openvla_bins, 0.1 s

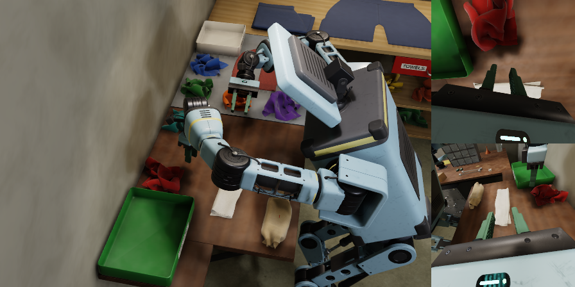R 87 -123 1951, -18 89 -42, -98 -17 5, 38. L -84 44 1852, -10 76 64, 51 -51 69, 28. Base. Camera 1387, 3 -75 -67

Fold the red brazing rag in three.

124 124 130 117 125 126 87 124 128 134 130 120 118 65 128 128 128
